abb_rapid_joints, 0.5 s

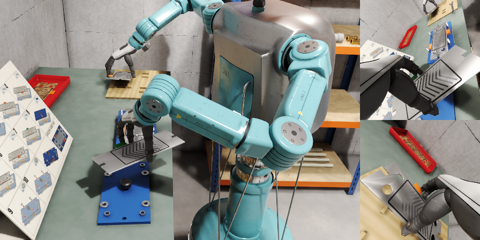R joints 82 107 -94 129 44 -48 66, 383 -487 48, 1 -1 -100, 92 -38 2, 87, tips 15 -7 125, 21 100 125, 4 91 125. L joints 73 42 -51 91 90 -78 -34, 545 170 122, 1 -2 -100, -27 96 -2, 83, tips 15 6 124, 23 -84 125, 6 -100 125. Torso joints 246. Base. Camera 799 901 635, -40 -78 -49, -90 43 5
T_ROB_R: MoveAbsJ [82.3,106.6,-93.9,128.7,43.9,-48.3,65.6], vmax, fine, tool0;
T_ROB_R: g_MoveTo 87.2;
T_ROB_R: Set_thumb [14.8,-6.6,124.6];
T_ROB_R: Set_index [21.3,100.2,125.2];
T_ROB_R: Set_middle [4.0,91.1,125.3];
T_ROB_L: MoveAbsJ [73.2,41.7,-50.7,91.5,90.5,-77.7,-33.8], vmax, fine, tool0;
T_ROB_L: g_MoveTo 83.2;
T_ROB_L: Set_thumb [15.4,6.3,124.3];
T_ROB_L: Set_index [23.3,-83.9,125.3];
T_ROB_L: Set_middle [6.3,-99.9,125.5];
Set_torso [245.9];
Set_base [0.0,0.0,0.0];

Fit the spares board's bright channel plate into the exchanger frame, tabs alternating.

T_ROB_R: MoveAbsJ [86.3,108.7,-90.0,130.3,51.8,-52.9,59.3], vmax, fine, tool0;
T_ROB_R: g_MoveTo 72.6;
T_ROB_R: Set_thumb [15.8,6.4,126.6];
T_ROB_R: Set_index [20.3,86.2,127.2];
T_ROB_R: Set_middle [4.1,90.0,125.2];
T_ROB_L: MoveAbsJ [73.3,41.7,-50.7,91.5,90.5,-77.8,-33.7], vmax, fine, tool0;
T_ROB_L: g_MoveTo 68.3;
T_ROB_L: Set_thumb [15.9,-9.9,126.4];
T_ROB_L: Set_index [23.1,-76.7,124.9];
T_ROB_L: Set_middle [6.2,-91.1,125.6];
Set_base [0.0,0.1,0.0];
